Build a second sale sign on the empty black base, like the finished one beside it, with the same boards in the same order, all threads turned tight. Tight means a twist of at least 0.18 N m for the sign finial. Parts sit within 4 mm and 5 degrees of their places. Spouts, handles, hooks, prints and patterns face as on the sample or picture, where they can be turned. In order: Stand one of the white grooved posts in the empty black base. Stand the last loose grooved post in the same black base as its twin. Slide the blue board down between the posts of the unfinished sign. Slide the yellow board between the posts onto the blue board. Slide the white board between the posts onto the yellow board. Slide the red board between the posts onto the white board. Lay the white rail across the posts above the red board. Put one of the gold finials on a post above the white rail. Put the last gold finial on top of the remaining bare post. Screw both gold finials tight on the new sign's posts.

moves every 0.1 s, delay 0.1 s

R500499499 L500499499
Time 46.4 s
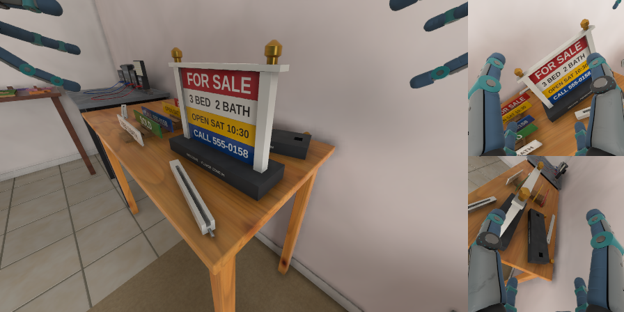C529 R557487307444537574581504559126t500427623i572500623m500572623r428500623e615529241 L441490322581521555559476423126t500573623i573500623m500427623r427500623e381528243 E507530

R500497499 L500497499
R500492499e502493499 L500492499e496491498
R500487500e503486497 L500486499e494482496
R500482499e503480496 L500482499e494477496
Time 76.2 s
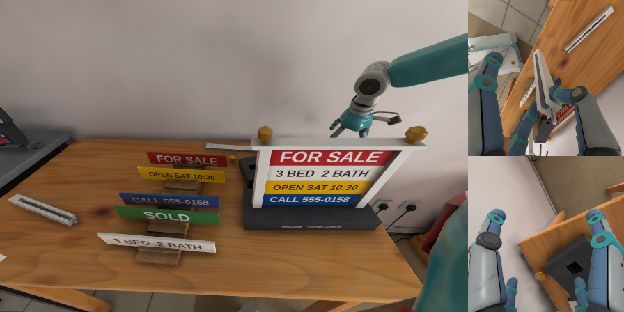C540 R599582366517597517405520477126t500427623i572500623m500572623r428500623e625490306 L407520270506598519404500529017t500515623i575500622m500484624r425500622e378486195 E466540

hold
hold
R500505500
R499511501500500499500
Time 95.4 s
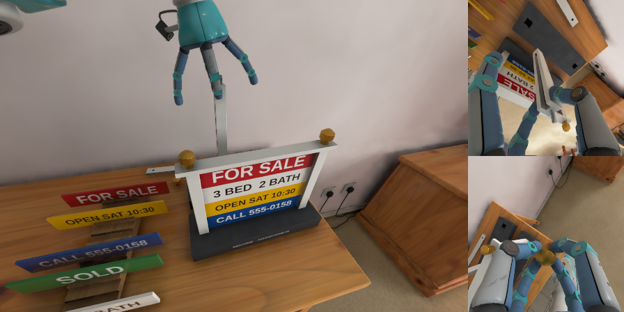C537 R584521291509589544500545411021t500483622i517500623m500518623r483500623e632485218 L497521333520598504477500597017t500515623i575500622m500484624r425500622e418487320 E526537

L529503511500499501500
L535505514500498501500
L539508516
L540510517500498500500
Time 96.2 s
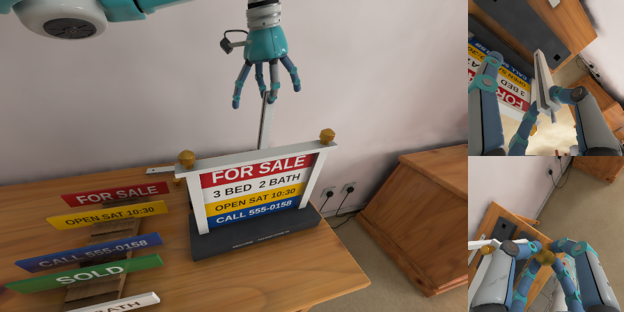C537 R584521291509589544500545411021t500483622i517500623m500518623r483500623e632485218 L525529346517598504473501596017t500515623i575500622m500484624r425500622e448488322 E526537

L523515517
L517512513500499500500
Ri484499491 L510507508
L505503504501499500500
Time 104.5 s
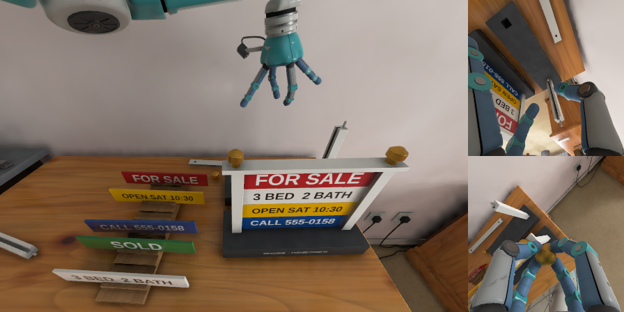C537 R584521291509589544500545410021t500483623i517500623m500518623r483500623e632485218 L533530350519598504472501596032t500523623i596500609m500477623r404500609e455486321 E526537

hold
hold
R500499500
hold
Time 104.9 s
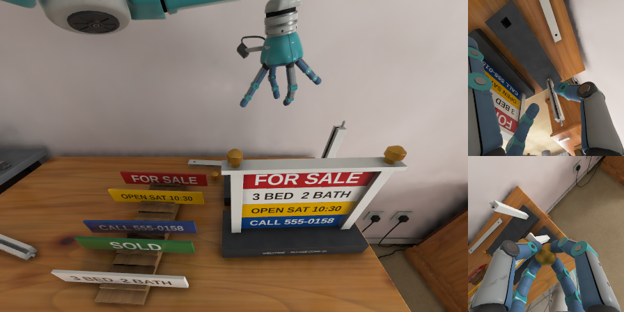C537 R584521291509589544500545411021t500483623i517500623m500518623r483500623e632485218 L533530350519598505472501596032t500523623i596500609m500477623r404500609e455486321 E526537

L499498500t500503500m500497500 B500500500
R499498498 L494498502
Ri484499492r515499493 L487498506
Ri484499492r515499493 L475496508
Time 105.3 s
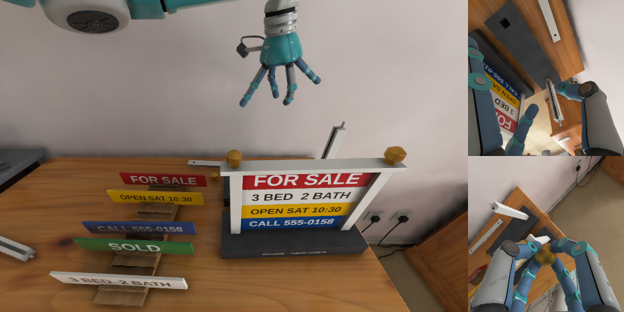C537 R584521291509589544500544410021t500483623i517500623m500518623r483500623e632485218 L531530351519598504472501596037t500525623i596500609m500475623r404500609e453486321 E526537

Ri484499492r515499493 L463493512
Ri484499492r515499493 L453494514
R500499501i484499492r515499493 L448495514
Ri484499492r515499493 L445495511
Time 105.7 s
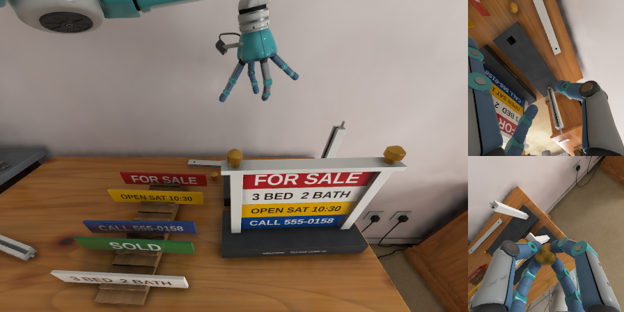C537 R584521291509589544500545411021t500483623i517500623m500518623r483500623e632485218 L518528356520598505472501596038t500526623i596500609m500474624r404500609e442486323 E526537

Ri484499492r515499493 L445494507
Ri484499492r515499493 L444494503
Ri484499492r515499493 L444496501
Ri485499492r515499493 L445496499
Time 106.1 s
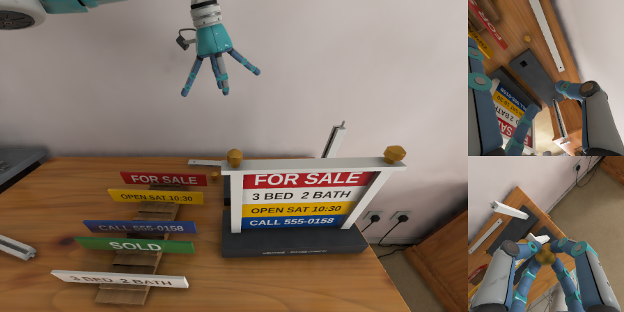C537 R584521291509589544500545411021t500483623i517500623m500518623r483500623e632485218 L494527359520598505472501596038t500526623i596500609m500474624r404500609e421485322 E526537

Ri485499492r515499493 L445496496
Ri484499492r515499493 L445497494
Ri485499492r515499493 L445497492499500500500
Ri485499492r515499493 L446498489
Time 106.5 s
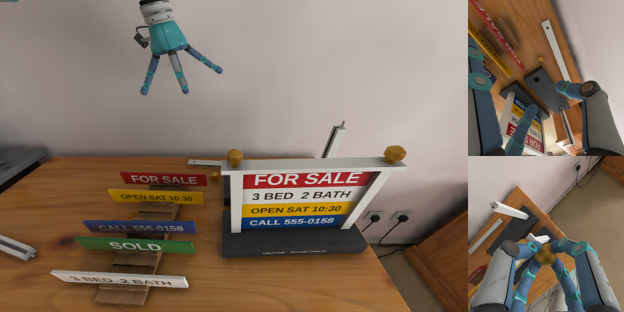C537 R584521291509589544500545410021t500483623i517500623m500518623r483500623e632485218 L470526358520598505472501596038t500526623i596500609m500474624r404500609e400482315 E526537

Ri485499492r515499493 L446499487
Ri485499492r515499493 L446499485
Ri485499493r515499494 L447499483501501501500
Ri485499493r515499494 L448500481501502501500
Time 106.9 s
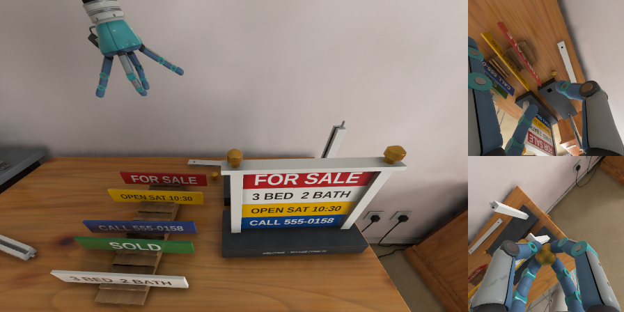C537 R584521291509589544500545410021t500483623i517500623m500518623r483500623e632485218 L447526353520598505472501596038t500526623i596500609m500474624r404500609e382474302 E526537

Ri485499493r515499493 L448501479501503502500
Ri485499493r515499493 L449502477502504502500
Ri484499492r515499493 L450502476503505503500
Ri484499492r515499493 L452503474503507504500
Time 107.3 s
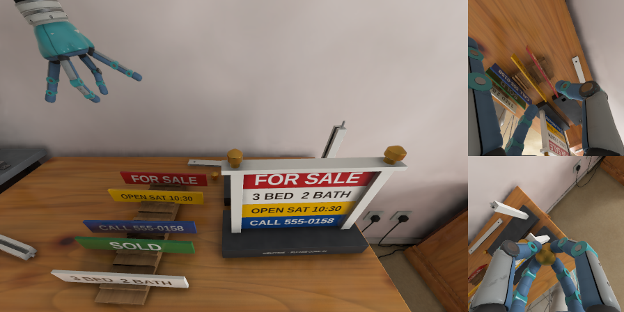C537 R584521291509589544500545410021t500483623i517500623m500518623r483500623e632485218 L422527344517598507477497597038t500526623i596500609m500474624r404500609e371449283 E526537

Ri485499493r515499493 L453504472503508504500
Ri485499493r515499493 L453505471504507504500
Ri485499493r515499493 L454506469504507505500
Ri484499492r515499492 L457508466504508505500
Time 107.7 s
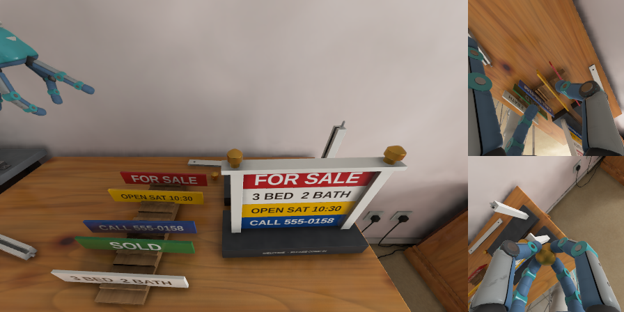C537 R584521291509589544500545410021t500483623i517500623m500518623r483500623e632485218 L404529333512599510487492599038t500526623i596500609m500474624r404500609e375431276 E526537

Ri484499492r515499492 L459510465503508504500
Ri484499492r515499493 L461513463503508505500
Ri484499492r515499493 L464517462503508505500
Ri485499492r515499493 L469521460503508505500
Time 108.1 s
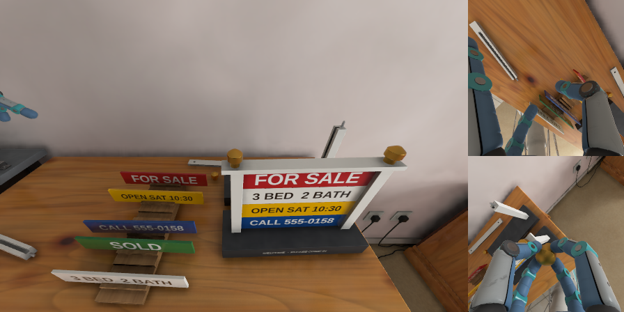C537 R584521291509589544500545411021t500483623i517500623m500518623r483500623e632485219 L386535319506599514499486599038t500526623i596500609m500474624r404500609e378423269 E526537

Ri485499492r515499493 L473523460503508505500
Ri485499492r515499493 L482520469502506504500
Ri485499493r515499493 L491516480501503503500
Ri485499493r515499493 L496514486501502502500
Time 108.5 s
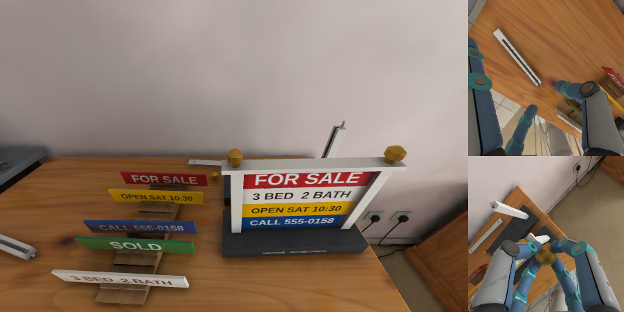C537 R584521291509589544500545411021t500483623i517500623m500518623r483500623e632485219 L374544303501598518511482598038t500526623i596500609m500474624r404500609e378424270 E526537

Ri485499493r515499493 L497513487501503502500
Ri485499492r515499493 L497513487501503502500
Ri485499492r515498493 L499518485501503502500
Ri485499493r515498493 L503526485501504503500e494526517
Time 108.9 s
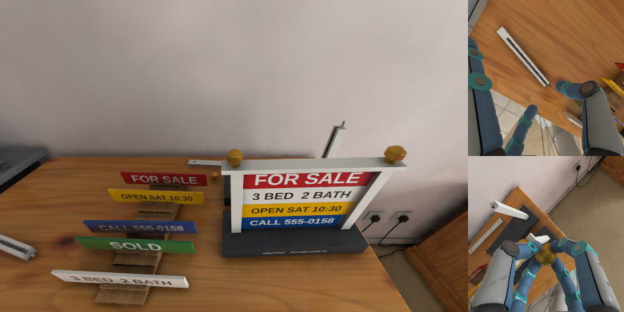C537 R584521291509589544500545411021t500483623i517500623m500518623r483500623e632485218 L373552297499598520516480597038t500526623i596500609m500474624r404500609e381429282 E526537

Ri485498493r515498493 L506533484502505504500e484534509
Ri485498493r515498493 L507534487502505504500e478536499
Ri485498493r515498493 L508531491501503503500
Ri485498492r515498493 L509529495501503502500
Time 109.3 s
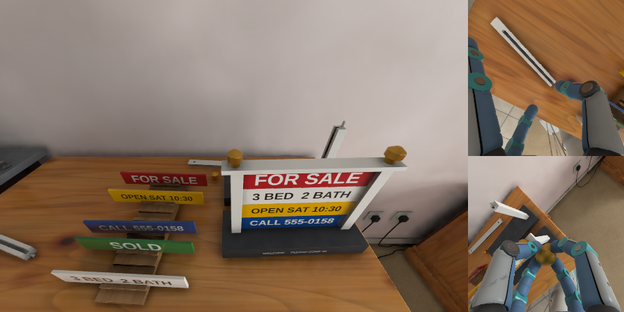C537 R584521291509589544500545411021t500483623i517500623m500518623r483500623e632485218 L375564292496597522523479595038t500526623i596500609m500474624r404500609e376440284 E526537

Ri485498492r515498493 L509530497
Ri485498492r515498492 L509536498500501501500e466549457
Ri485498493r515498493 L509537499
Ri485498493r515498493 L509529500500502500500
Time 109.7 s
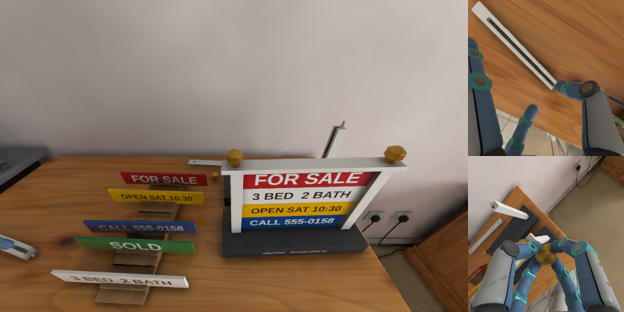C537 R584521291509589544500545411021t500483623i517500623m500518623r483500623e632485219 L378579291493597523525479595038t500526623i596500609m500474624r404500609e362457270 E526537

Ri485498493r515498493 L504516500
Ri485498493r515498493 L502506500
Ri485498492r515498492
Ri485498492r515498492
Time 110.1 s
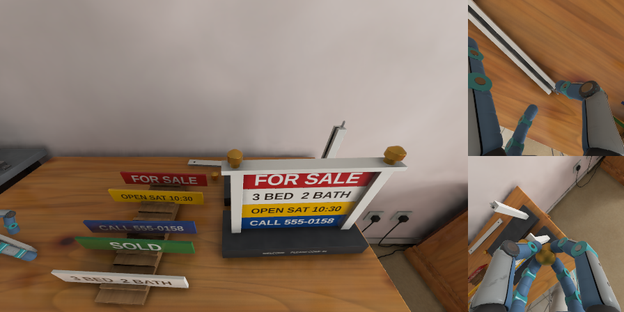C537 R584521291509589544500545411021t500483623i517500623m500518623r483500623e632485218 L381587291494597523526479594038t500526623i596500609m500474624r404500609e359469265 E526537

Ri485498492r515498493
Ri485498493r515498493 L500501501
Ri485498493r515498493 L500506503
Ri485498493r515498493 L500512505
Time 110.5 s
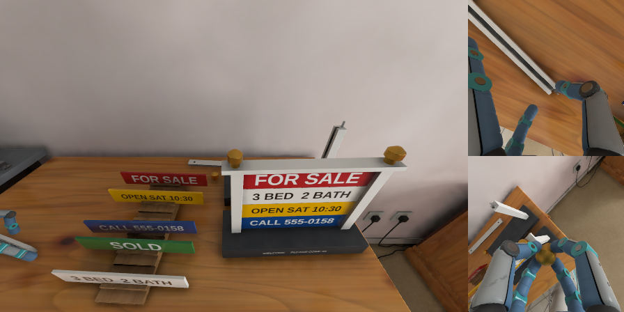C537 R584521291509589544500545411021t500483623i517500623m500518623r483500623e632485218 L381588291493597523526479594038t500526623i596500609m500474624r404500609e359470265 E526537

Ri485498493r515498493 L500519505
Ri485498493r515498493 L501521505
Ri485498492r515498493 L501518502
Ri485498492r515498493 L500512500
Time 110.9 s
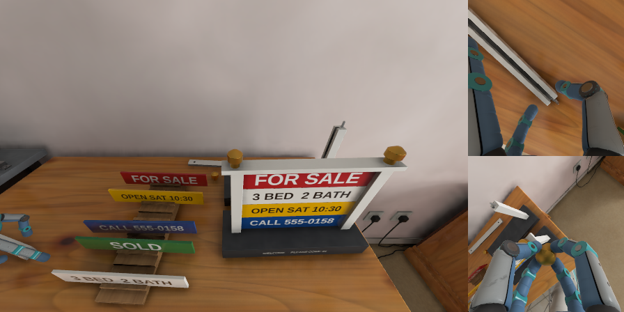C537 R584521291509589544500545411021t500483623i517500623m500518623r483500623e632485218 L381595294494597523526479594038t500526623i596500609m500474624r404500609e359478264 E526537

Ri485498492r515498493 L500508499
Ri485498493r515498493 L500504499
Ri485498493r515498493
Ri485498493r515498493 L500499500500500499500
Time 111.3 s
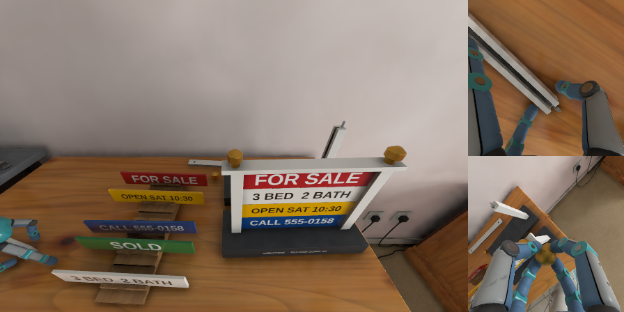C537 R584521291509589544500545411021t500483623i517500623m500518623r483500623e632485219 L381600294493597523526479594038t500526623i596500609m500474624r404500609e359482263 E526537

Ri485498493r515498493
Ri485498492r515498492
Ri485498492r515498492 Lt500495500m500506500
Ri485498493r515498493
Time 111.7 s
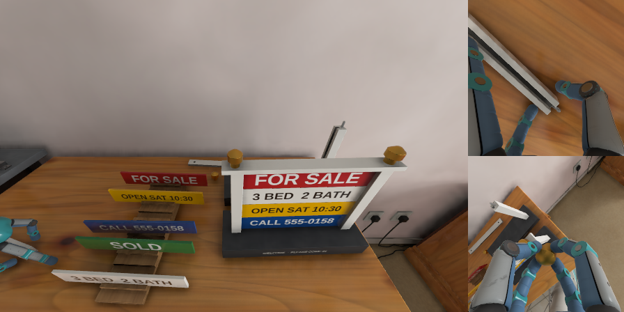C537 R584521291509589544500545411021t500483623i517500623m500518623r483500623e632485219 L381600294494597523526479594038t500526623i596500609m500475624r404500609e359482263 E526537

Ri485498493r515498493 Lt500495500m500506499
Ri485498493r515498493 Lt500495500m500506499
Ri485498492r515498493 Lt500495500m500506500
Ri485498492r515498493 Lt500495500
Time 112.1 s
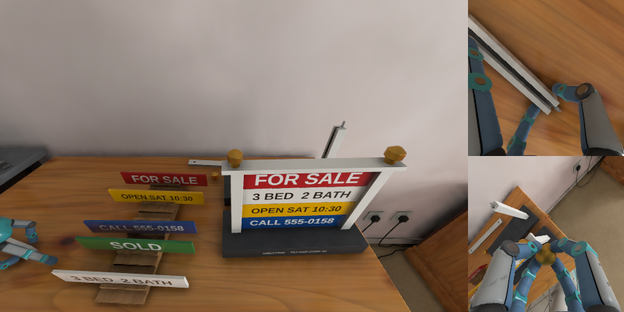C537 R584521291509589544500545411021t500483623i517500623m500518623r483500623e632485219 L381600294494597523526479594025t500520623i596500609m500481623r404500609e359482263 E526537

Ri485498492r515498493 Lt500499500m500501500
Ri485498493r515498493 Lt500497498i499500501m500505497r501500501
Ri485498493r515498493 L499498499i497500502r503500502
Ri485498493r515498493 L499496499499499501500t500495498i496500503m500507497r504500503
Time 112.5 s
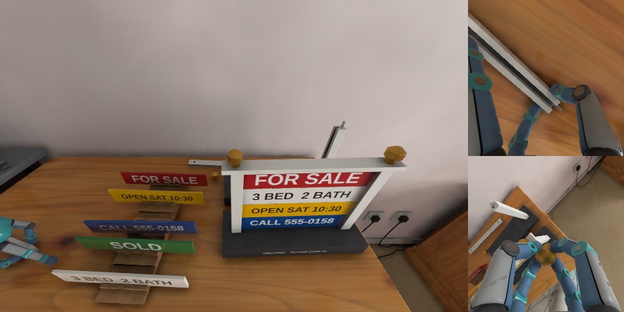C537 R584521291509589544500545411021t500483623i517500623m500518623r483500623e632485219 L381600294494597523526479594021t500517623i596500609m500483623r404500609e359482263 E526537

Ri485498492r515498492 L500490500498499501500i496500503m500506498r504500503
Ri485498492r515498492 L500484501496499502500i495500504r505500504
Ri485498492r515498492 L500478501495499503500
Ri485498493r515498493 L500473501495499503500i496500503r504500503
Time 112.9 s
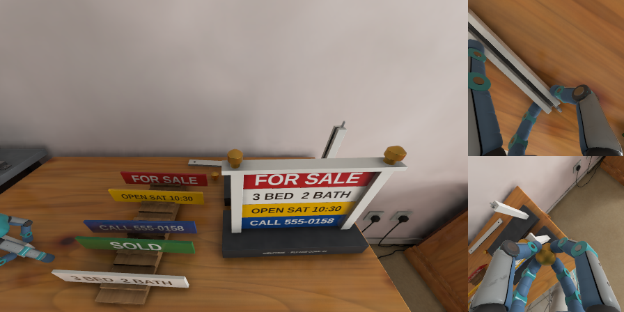C537 R584521291509589544500545411021t500483623i517500623m500518623r483500623e632485219 L381596294492598520525482595020t500516623i591500613m500483623r409500613e360478266 E526537

Ri485498493r515498493 L500471500494499504500
Ri485498493r515498493 L500470501494499504500
Ri485498492r515498493 L500470501494500505500
Ri485498492r515498493 L500471500495501505500
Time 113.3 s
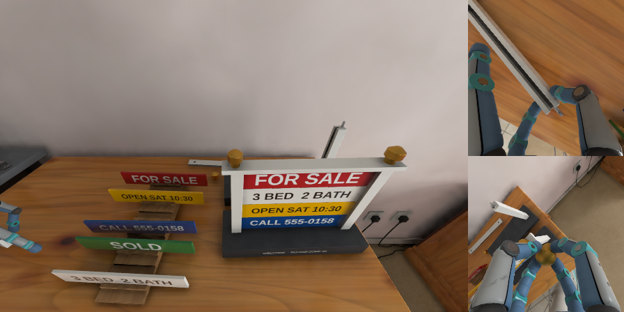C537 R584521291509589544500545411021t500483623i517500623m500518623r483500623e632485218 L381583294486598511524493597020t500516623i587500615m500483623r413500615e363463274 E526537

Ri485498492r515498493 L499471500497501505500
Ri485498493r515498493 L498471501498501505500
Ri485498493r515498493 L497472501499501505500
Ri485498493r515498493 L495473501500501505500
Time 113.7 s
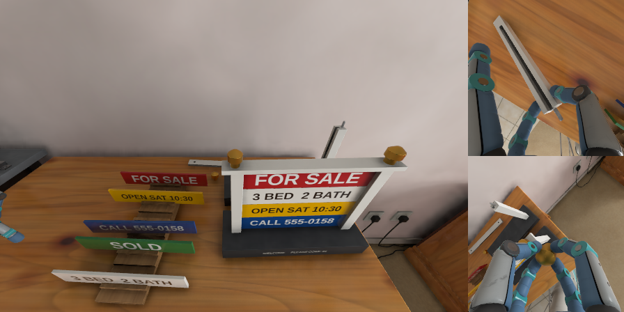C537 R584521291509589544500545411021t500483623i517500623m500518623r483500623e632485219 L380571294478597507526499597019t500516623i587500616m500483623r413500615e368450278 E526537

Ri485498492r515498492 L493474501501500506500
Ri485498492r515498492 L491476502501500506500
Ri485498492r515498492 L489478503502500506500
Rt500511495i485498493r515498493 L486480504502500507500
